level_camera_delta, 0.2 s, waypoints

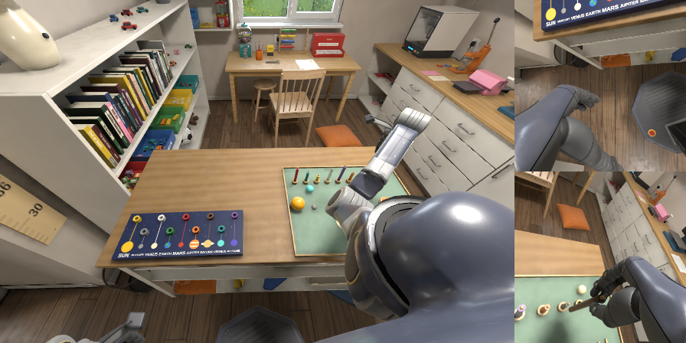R 482 516 564, 0 100 1, 56 -1 83, 4, tips 15 36 124, 24 56 125, 6 54 125, -10 41 61, -21 40 56. L -262 594 -36, 31 85 -43, 50 -53 -68, 96, tips 15 12 123, 21 -106 124, 4 -106 125, -13 -107 122, -28 -104 102. Base. Head -26 48. Camera 729, 0 74 67, 100 0 0

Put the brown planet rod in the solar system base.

R449501486499489501496t500505498i499497499m500498499r500499500l500500500 L500500500500500500500 B500500500 E500500
